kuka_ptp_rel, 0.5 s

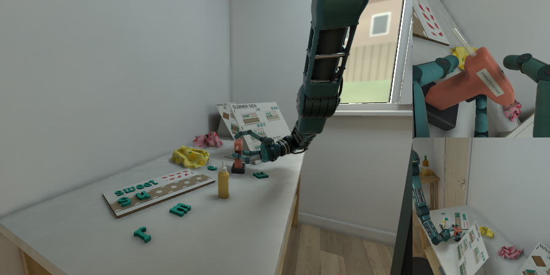R joints 77 23 40 58 -110 -60, 382 -269 98, 98 18 2, 15 -88 45, 70, tips 0 -43 151, 37 21 151, -37 21 151. Torso joints 743. Base. Camera 110 451 287, 49 -85 -19, -87 -49 -3

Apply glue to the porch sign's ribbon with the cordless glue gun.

GRIP(58.3)
SET_thumb({thumb_x 0.0, thumb_y 6.0, thumb_z -8.3})
SET_index({index_x -5.2, index_y -3.1, index_z -8.4})
SET_middle({middle_x 5.2, middle_y -3.1, middle_z -8.4})
